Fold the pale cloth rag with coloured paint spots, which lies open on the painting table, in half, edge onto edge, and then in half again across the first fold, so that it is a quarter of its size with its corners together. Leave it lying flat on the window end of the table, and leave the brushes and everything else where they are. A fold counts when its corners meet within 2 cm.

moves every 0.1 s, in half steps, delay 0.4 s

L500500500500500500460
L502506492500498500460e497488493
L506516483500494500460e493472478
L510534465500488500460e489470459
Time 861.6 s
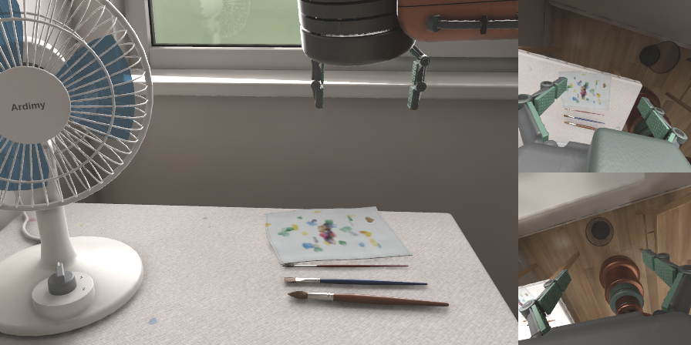C522 R677532472500600500600500494138e755477428 L547552450500600500600500494138e525504365

L514552448500482500460e487478446
L517572432500478500460e488502434
L521590423500474500460
L521598425500478500460
L517600432500486500460
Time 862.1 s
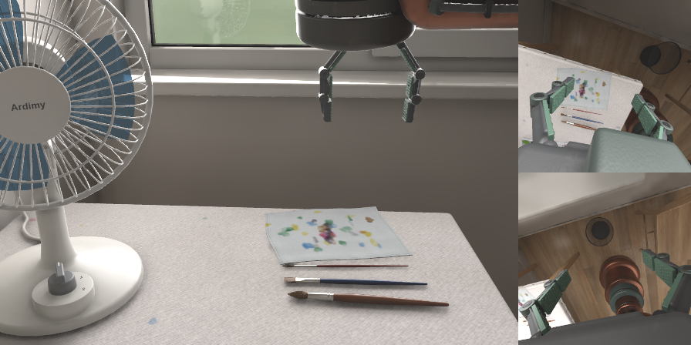C522 R677532472500600500600500494138e755477428 L548557446500600500600500499109e523500360

L513588450500494500460
L510568465500498500460
L506542481500500500465
R502498498 L505520489
hold
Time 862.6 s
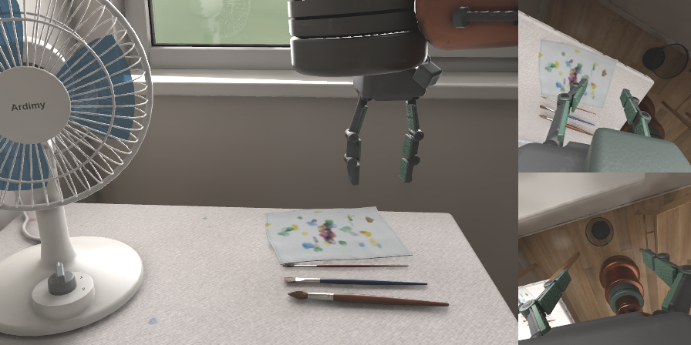C522 R677532472500600500600500494138e755477428 L551575432499600500599500512068e522505349

hold
hold
L500516500
L500530500
R500500500 L502540500
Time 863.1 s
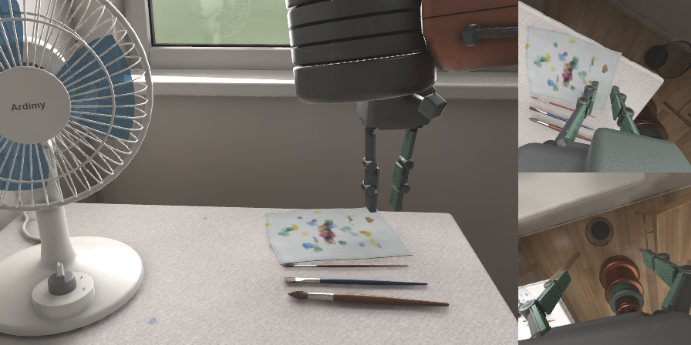C522 R677532472500600500600500494138e755477428 L552582429500600500599500513028e522509344

L502536500
L502528500
L502524498
L500520500
L500520498
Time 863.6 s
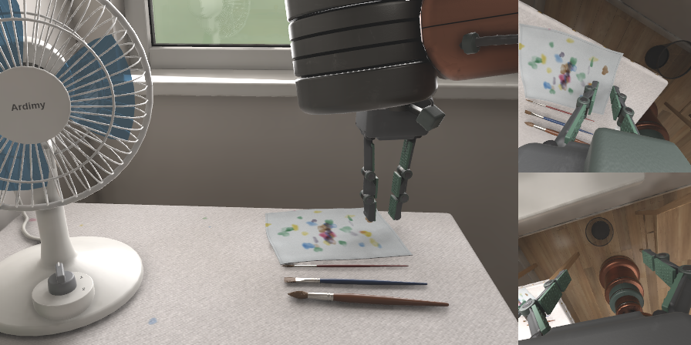C522 R677532472500600500600500494138e755477428 L552588429500600500599500513028e522512345

L500512500
hold
hold
L500506500500500500490
L500504500500500500490
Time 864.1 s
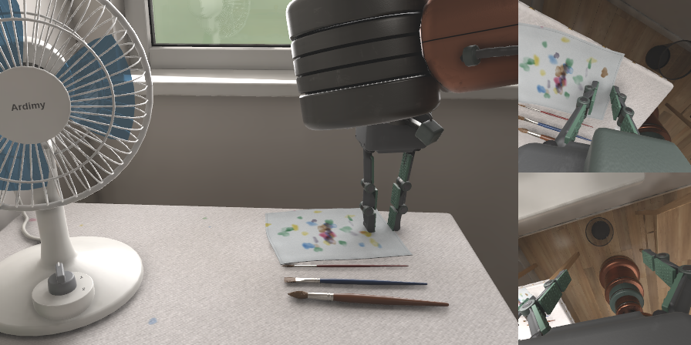C522 R678532472500600500600500494138e755477428 L552591429499600500599500513028e523514345

L500504500500500500490
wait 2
L498504498500500500490
L498504498500500500490
L498500498500500500492
L497482497500500500493
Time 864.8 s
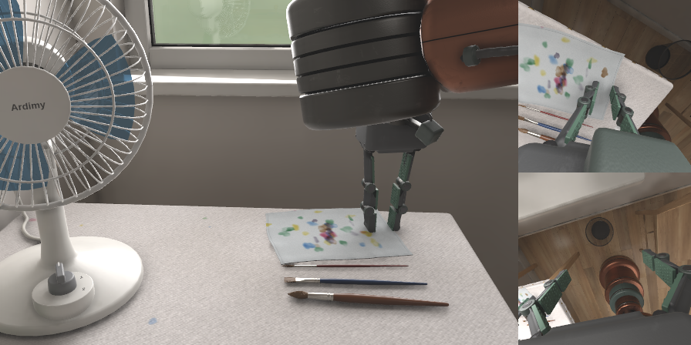C522 R678532472500600500600500494138e755478428 L552592429500600500599500512020e523514345

L494460499
L484438497
L470430495500500500495
L455432492
L439440490
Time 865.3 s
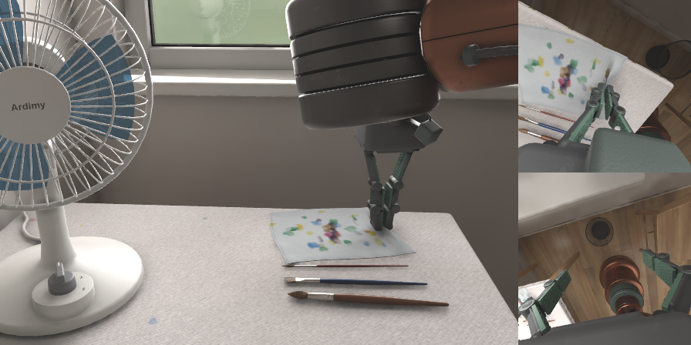C522 R677532472500600500600500494138e755477428 L552591429500600500599500512003e523514345

L425456489
L417474488
L412496489
L415516487
L423536489
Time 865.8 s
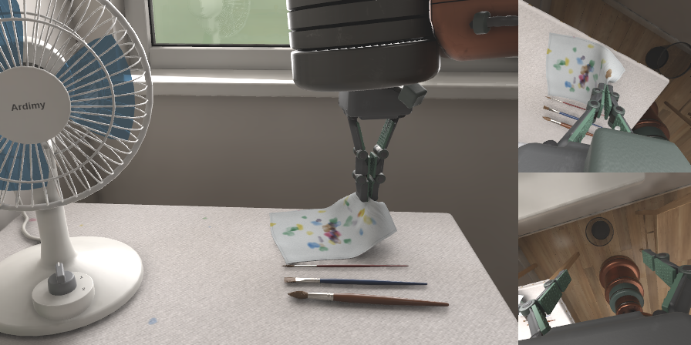C522 R677532472500600500600500494138e755477428 L542576427500600501599499512002e521505340

L433550489
L448562493
L462562496
L480546498
L490524498
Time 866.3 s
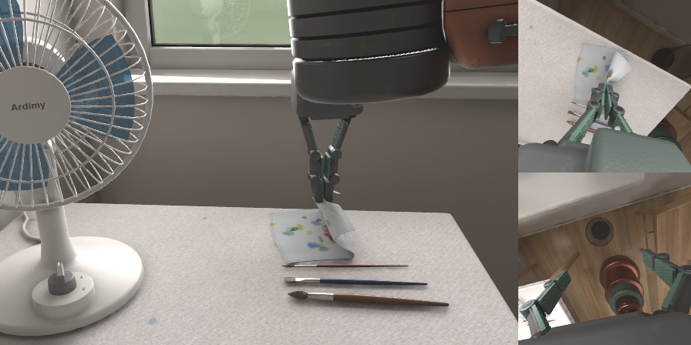C522 R677532472500600500600500494138e755477428 L526579425501600500599499512002e522506336

hold
hold
hold
hold
L502498500500500500540
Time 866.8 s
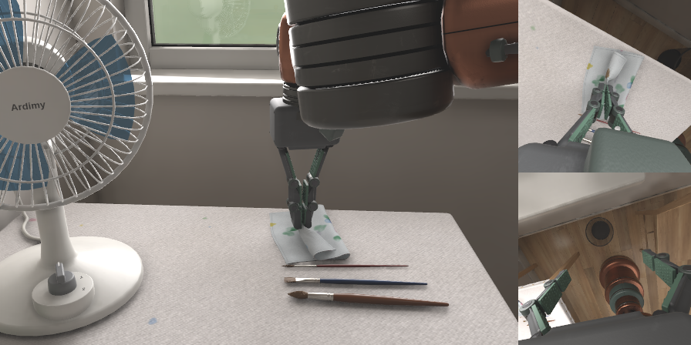C522 R677532472500600500600500494138e755477428 L520589425500600500599500512002e522511335

L502498500500500500540
L502498500500500500540
L500500500500500500540
hold
hold
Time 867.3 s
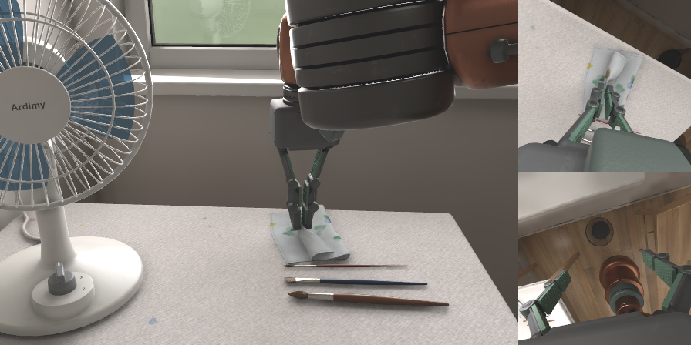C522 R677532472500600500600500494138e755477428 L520589425500600500599500512010e522511335

hold
hold
L498498498
L488498497
L477498495
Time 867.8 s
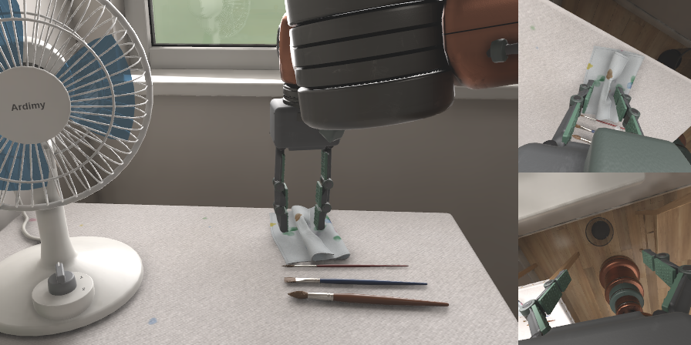C522 R677532472500600500600500494138e755477428 L520589425500600500599500512050e522511336

L462500494
L454500494
L450498493
L454494494
L464482494
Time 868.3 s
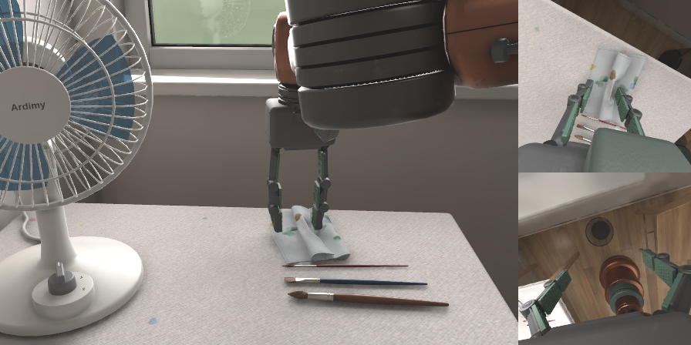C522 R677532472500600500600500494138e755477428 L516589424500600500599500512050e522511335

L478468497500506502500
L499452504502530502500
L517446514501556504500
L526458522503580505500
L526476528503592507500
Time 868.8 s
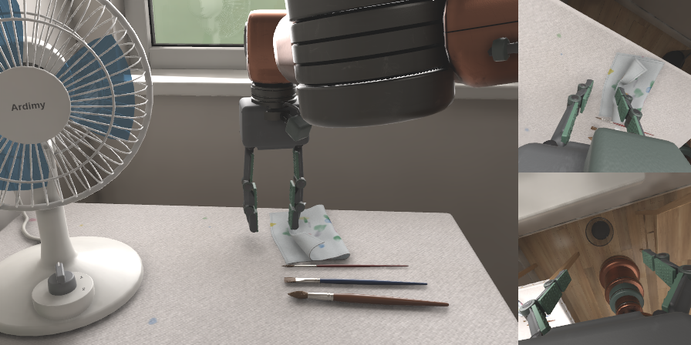C522 R677532472500600500600500494138e755477428 L508587423500600500599500512050e522509335

L525494536505598505500
L525502543505600505500
L527506545505602505500
L529508545505602505500
L529508545505600505500
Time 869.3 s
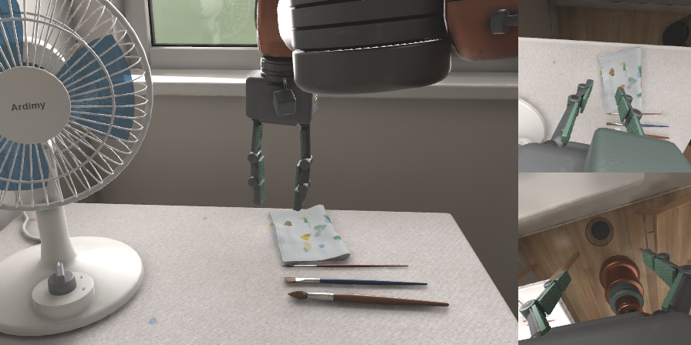C522 R677532472500600500600500494138e755477428 L512579428497600503591504459050e521505337

L527508545505596505500
L522508538505582505500
L516506528503564503500
L511502517502538502500
hold
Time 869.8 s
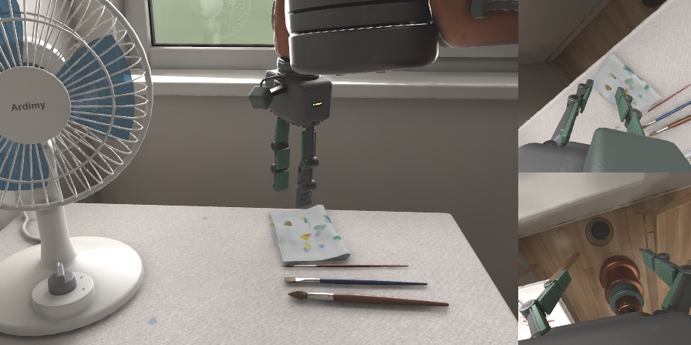C522 R677532472500600500600500494138e755477428 L518581437498600508540508409050e521504343

hold
hold
L500502498502500500486
L500516500
L500532500
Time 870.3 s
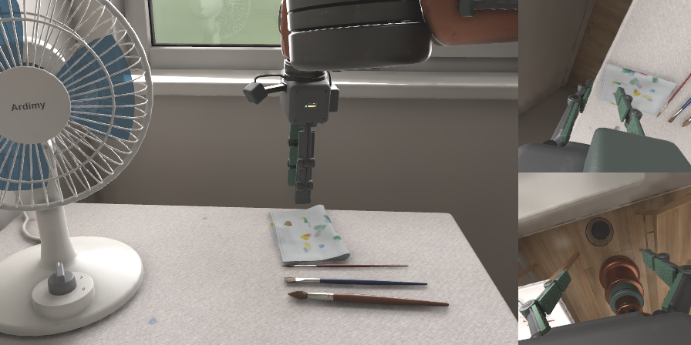C522 R677532472500600500600500494138e755477428 L520582441499600509512510401050e522504346

L500540500500502500500
L500538500
L500532498
L500524498500500500500
L501516494
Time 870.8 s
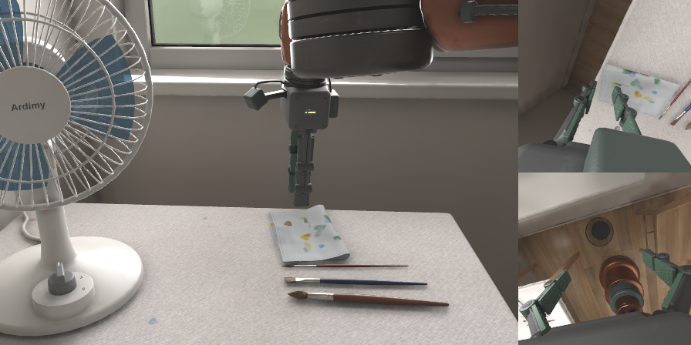C522 R677532472500600500600500494138e755477428 L520586441498599510512510401036e522506346

L503508488
L502504480
L503504476498500500500
L502504482488500497500
L502506492480500498500
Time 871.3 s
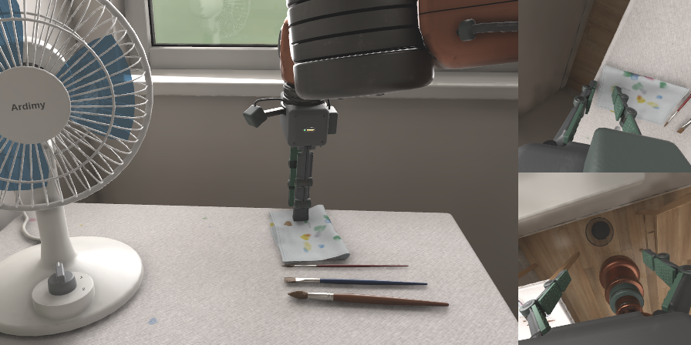C522 R677532472500600500600500494138e755477428 L520591441499599510512510401036e522509346

L500508502478500497500
L500510502482500498500
L502510492
L504510482
L504512474496500499500
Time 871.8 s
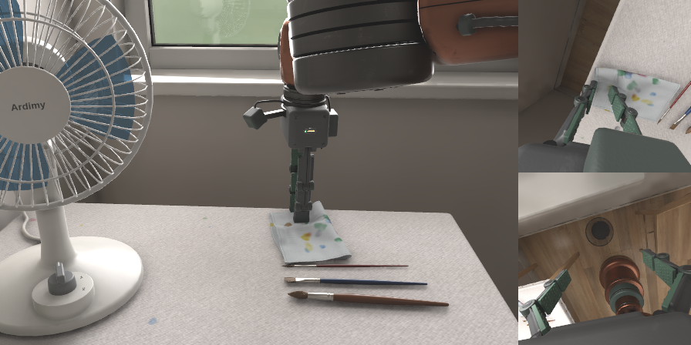C522 R677532472500600500600500494138e755477428 L520591438500600502512502401034e522509349

L504512472
L503512476
hold
hold
hold
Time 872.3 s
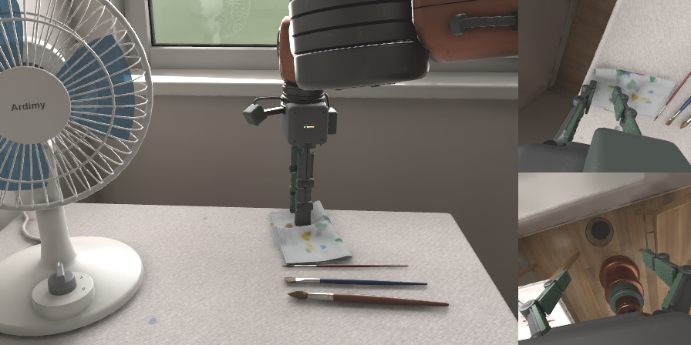C522 R678532472500600500600500494138e755477428 L520591437500600499512499401036e522508349

L500512492492500500490
L500512492488500499490
L499512494490500500490
L501512494494500499490
L501510494500500500490
L501510494504500501490
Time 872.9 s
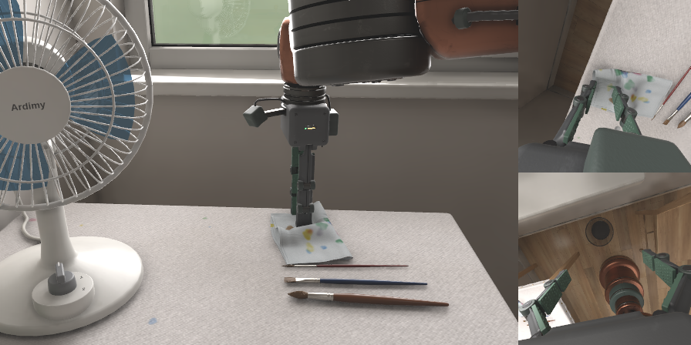C522 R678532472500600500600500494138e755477428 L520591436500600498511498401033e522508350

L501508496506500501492
L500504498506500501493e498486483
L499492496504500501495e497480485
L499474496
L501460488
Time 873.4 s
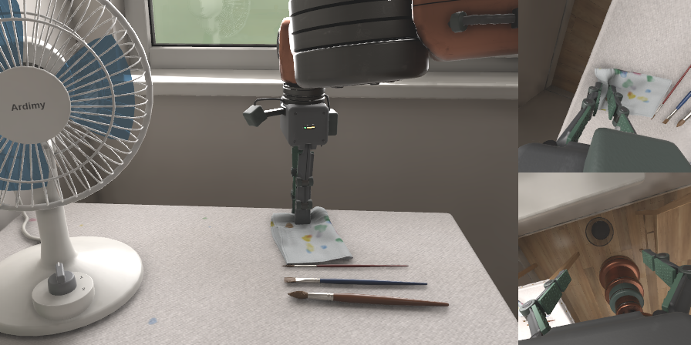C522 R677532472500600500600500494138e755478428 L520592436500600497511497401013e522508350

L504452480
L505456466
L506460456
L508470444
L510478439
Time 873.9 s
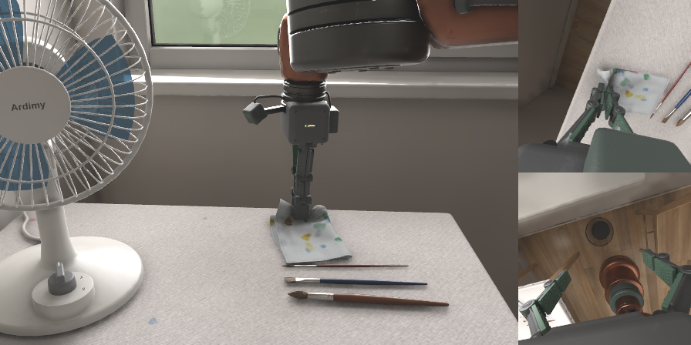C522 R677532472500600500600500494138e755477428 L520588434500600500511500401004e521502346

L510492435
L509502434
L508514438
L506524444
L506532454
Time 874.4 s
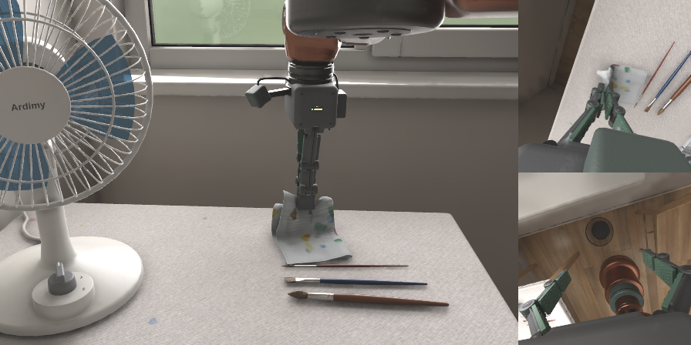C522 R677532472500600500600500494138e755477428 L522581424500600500511500401004e521498335

L504534464
L503526478
hold
hold
hold
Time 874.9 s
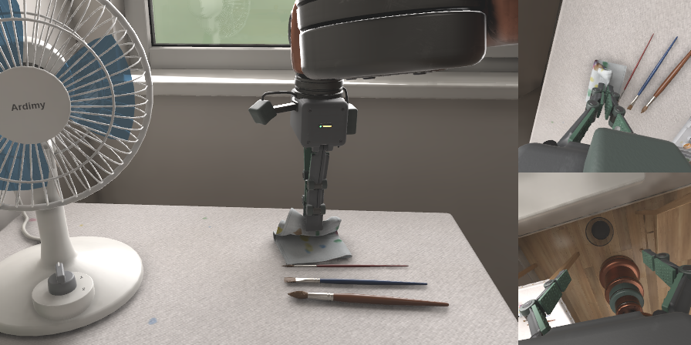C522 R677532472500600500600500494138e755477428 L523585413500600500511500401004e522502324

hold
L501498494500500500540
L503498486500500500540
L502500480500500500540
L503500478502500500540
L503500476500500500534
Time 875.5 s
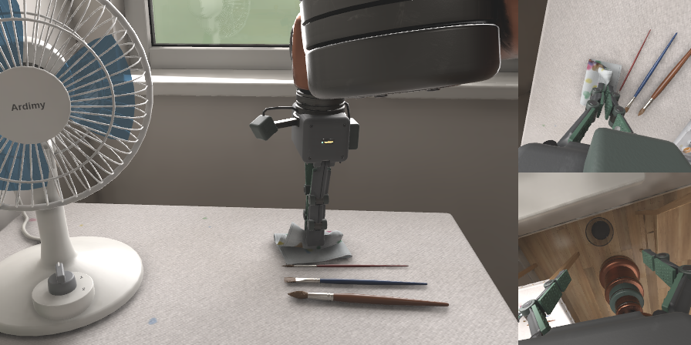C522 R677532472500600500600500494138e755477428 L523588410500600500511500401004e522503323

L503498476
L505498470
L504500464
L507496461
L507490461500494500500
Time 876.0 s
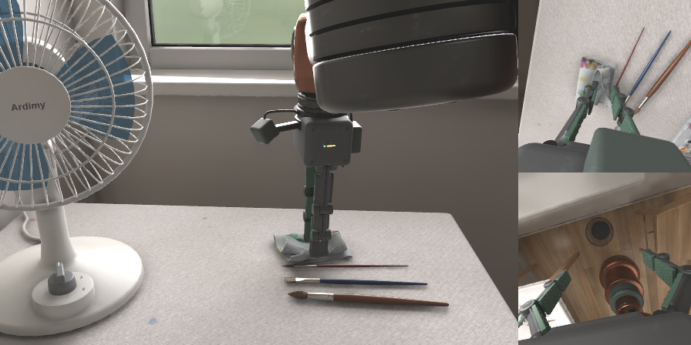C522 R677532472500600500600500494138e755477428 L524587406500600500511500401037e523504318

L506472475500472500500
L502458492500442500500
L500460520500412500500
L498476545500392500500e488498544
L497490561500380500500
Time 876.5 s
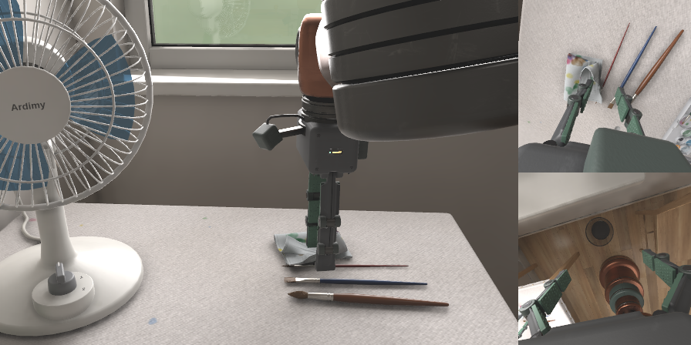C522 R677532472500600500600500494138e755477428 L525587399500600500513500401050e525505310

L495498567500376500500
L497498569500374500500
L497498567500378500500
L497498561502390500500
L497500549502410500500
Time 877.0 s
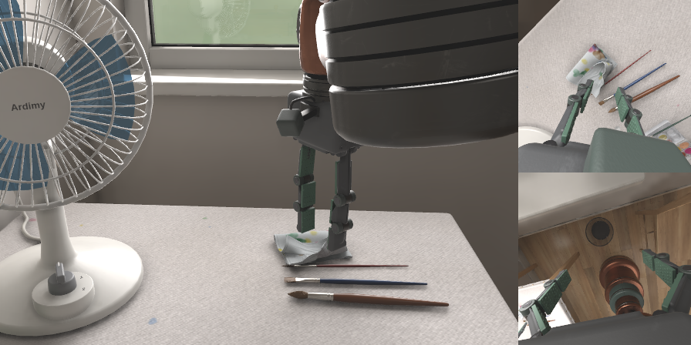C522 R677532472500600500600500494138e755477428 L524581404500600500566500425050e524505315

L498500528502442500500
L499498514
hold
hold
hold
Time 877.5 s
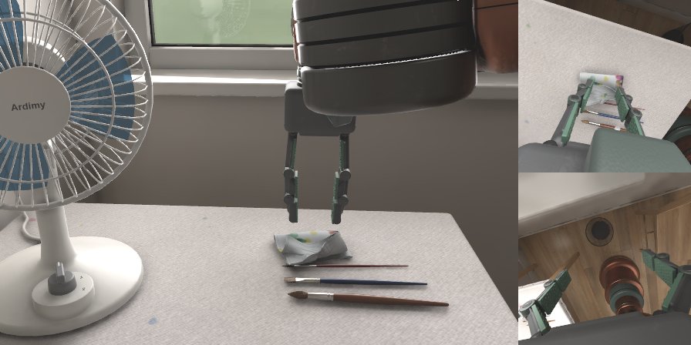C522 R677532472500600500600500494138e755477428 L524581418500600500600500504050e522506329

L495518503
L491536504
L492548500e501510506
L495544493e501508494
L501530478
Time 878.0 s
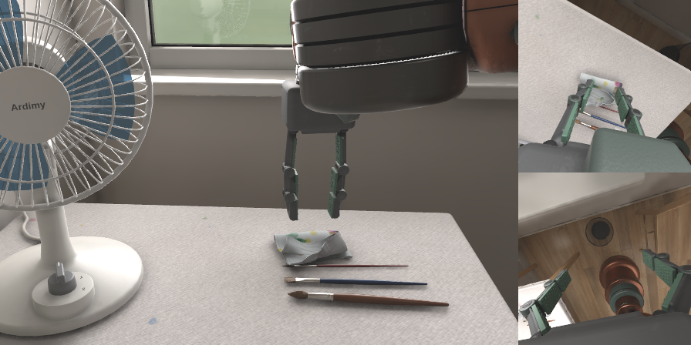C522 R677532472500600500600500494138e755477428 L523581419500600500599500512050e522507330

L504514466
L505504460
L505498458
L506498456
L508500457
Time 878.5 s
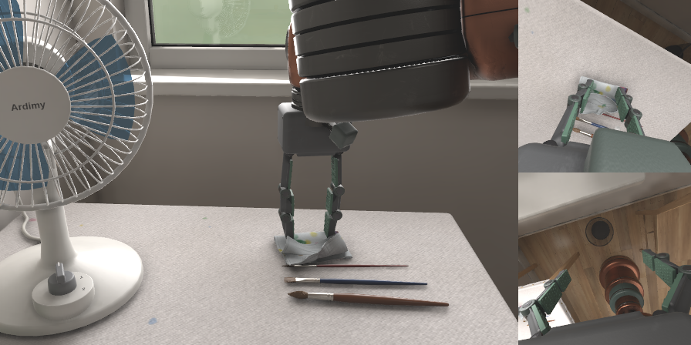C522 R677532472500600500600500494138e755477428 L522589418500600500599500512050e522508330

L505502458
L504502464
L503502476
hold
L501500496
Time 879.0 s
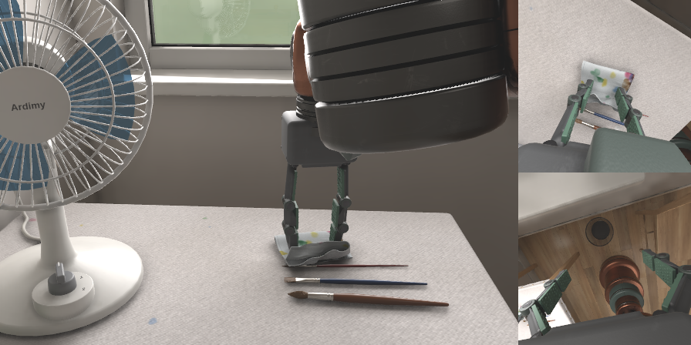C522 R677532472500600500600500494138e755477428 L523589409500600500599500511050e523509321

hold
hold
L500502500
L502506500
L501506506500498500500
L497504512500496500500
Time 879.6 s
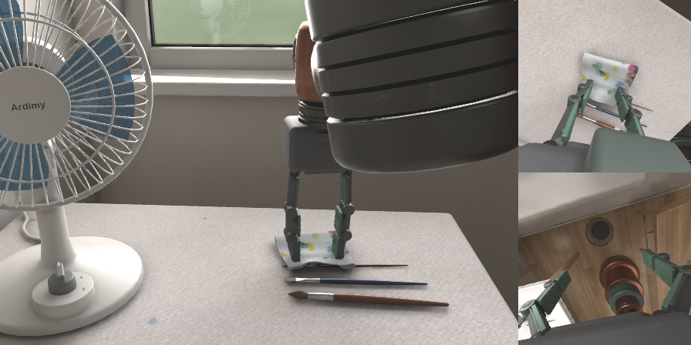C522 R677532472500600500600500494138e755477428 L524590405500600500599500511050e524510316

L496500520500494500500
L493500523500492500500
L493500523500492500500
L493500521500492500500
L497500514
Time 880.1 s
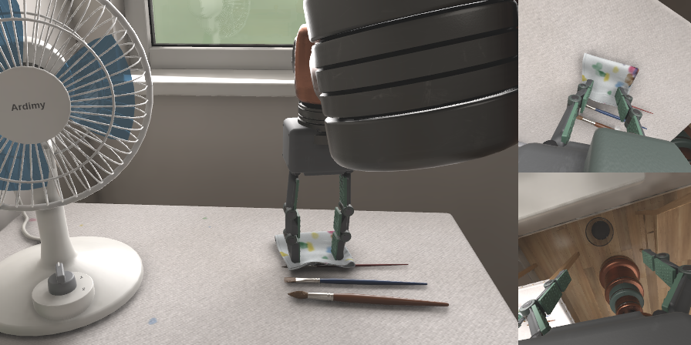C522 R677532472500600500600500494138e755477428 L523591407500600500599500513050e524510318

hold
hold
L500500500
hold
hold
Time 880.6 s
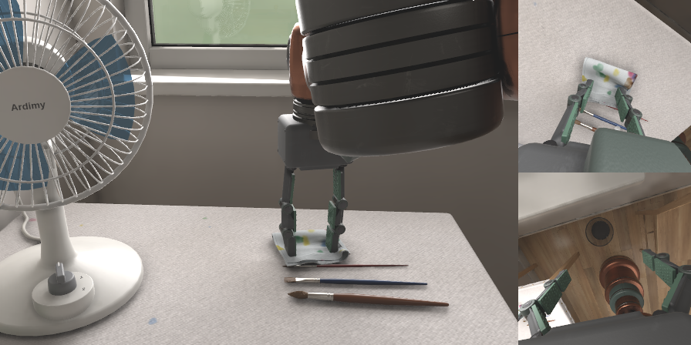C522 R677532472500600500600500494138e755477428 L522591411500600500598500518050e523510322

L501482496
L501466488
L504462466500502500500
L508470444500504500500
L510486428500506500500
L509500432
L507518452
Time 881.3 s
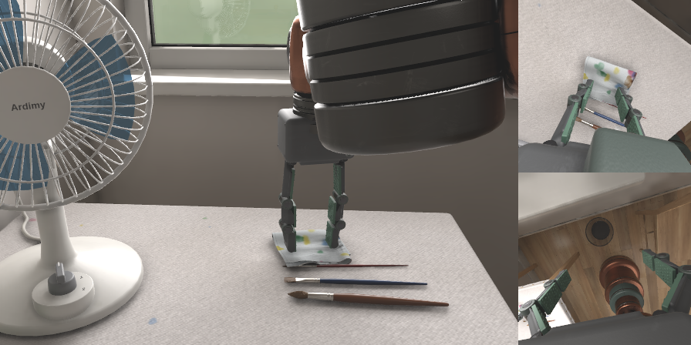C522 R677532472500600500600500494138e755477428 L522587409500600500598500518050e524509320

L504532474
L502534492
L500526502
L498514510
L499506514
